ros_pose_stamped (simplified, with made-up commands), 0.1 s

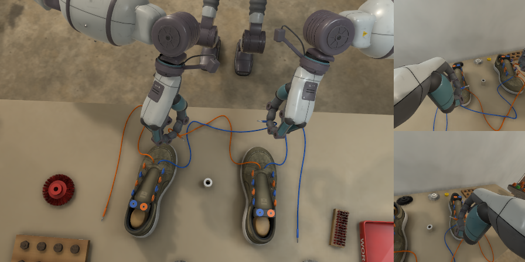R 765 -96 186, 26 27 -93, 82 -57 6, 0, tips 25 47 133, 28 66 136, 9 55 79. L 700 133 178, 20 -37 -91, -97 -23 -12, 0, tips 24 -48 133, 28 -66 136, 8 -56 79. Base. Camera 980 5 1023, -27 -6 -96, -16 99 -1
right_pose: {position: {x: 0.7649, y: -0.0965, z: 0.1859}, orientation: {x: -0.869, y: -0.457, z: -0.180, w: 0.062}}
right_gripper: {position: 0.0000}
right_thumb: {thumb_x: 0.0246, thumb_y: 0.0473, thumb_z: 0.1331}
right_index: {index_x: 0.0284, index_y: 0.0660, index_z: 0.1355}
right_middle: {middle_x: 0.0086, middle_y: 0.0554, middle_z: 0.0790}
left_pose: {position: {x: 0.6997, y: 0.1331, z: 0.1781}, orientation: {x: 0.758, y: -0.616, z: 0.200, w: 0.080}}
left_gripper: {position: 0.0000}
left_thumb: {thumb_x: 0.0240, thumb_y: -0.0482, thumb_z: 0.1332}
left_index: {index_x: 0.0282, index_y: -0.0664, index_z: 0.1357}
left_middle: {middle_x: 0.0085, middle_y: -0.0555, middle_z: 0.0786}
base: {forward: 0.0000, left: 0.0000, turn_left: 0.000}

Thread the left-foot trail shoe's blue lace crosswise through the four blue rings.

right_pose: {position: {x: 0.7791, y: -0.0488, z: 0.1954}, orientation: {x: -0.916, y: -0.371, z: -0.148, w: 0.041}}
right_thumb: {thumb_x: 0.0260, thumb_y: 0.0561, thumb_z: 0.1289}
right_index: {index_x: 0.0297, index_y: 0.0570, index_z: 0.1302}
right_middle: {middle_x: 0.0086, middle_y: 0.0554, middle_z: 0.0795}
left_pose: {position: {x: 0.6816, y: 0.1683, z: 0.1594}, orientation: {x: 0.728, y: -0.645, z: 0.213, w: 0.098}}
left_thumb: {thumb_x: 0.0251, thumb_y: -0.0563, thumb_z: 0.1291}
left_index: {index_x: 0.0296, index_y: -0.0579, index_z: 0.1305}
left_middle: {middle_x: 0.0085, middle_y: -0.0556, middle_z: 0.0786}
base: {forward: 0.0001, left: 0.0001, turn_left: 0.000}
